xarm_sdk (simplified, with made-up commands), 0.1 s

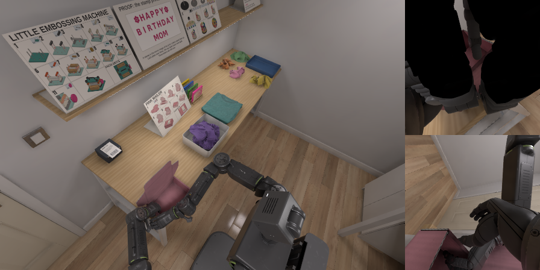R 488 154 94, 55 7 -83, 10 98 14, 46, tips 12 10 104, 17 69 106, 3 69 105, -10 69 102, -23 71 92. L 544 120 23, 0 -2 -100, 8 100 -2, 7, tips 13 -28 105, 18 -48 105, 3 -48 105, -11 -47 102, -23 -46 92. Base. Camera 246 322 1169, 28 -57 -77, -82 -56 12
right.set_servo_cartesian([488.2, 154.3, 93.6, 170.3, 32.3, 169.1])
right.set_gripper_position(486)
right.move_thumb(12.4, 10.3, 104.4)
right.move_index(17.4, 68.8, 105.8)
right.move_middle(3.4, 69.1, 105.1)
right.move_ring(-10.1, 69.3, 102.4)
right.move_little(-23.1, 71.0, 91.8)
left.set_servo_cartesian([544.0, 119.7, 23.0, -178.8, 0.1, 175.6])
left.set_gripper_position(78)
left.move_thumb(12.6, -28.0, 104.6)
left.move_index(17.6, -48.0, 105.5)
left.move_middle(3.3, -48.0, 105.2)
left.move_ring(-10.7, -47.0, 101.9)
left.move_little(-22.8, -46.3, 91.6)
base.move(0.0, 0.0, 0.0)

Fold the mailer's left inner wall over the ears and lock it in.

right.set_servo_cartesian([488.3, 154.2, 81.1, 170.3, 32.3, 169.1])
right.set_gripper_position(482)
right.move_thumb(12.7, 10.3, 104.4)
right.move_index(17.4, 68.6, 105.8)
right.move_middle(3.4, 68.7, 104.5)
right.move_ring(-10.1, 69.5, 102.4)
left.set_servo_cartesian([544.3, 119.6, 22.9, -178.8, 0.1, 175.6])
left.set_gripper_position(44)
left.move_thumb(12.7, -30.2, 104.4)
left.move_index(17.5, -46.1, 104.7)
left.move_middle(3.3, -47.6, 105.1)
left.move_ring(-10.1, -46.3, 101.9)
left.move_little(-23.0, -45.8, 92.0)
base.move(-0.1, 0.0, 0.0)
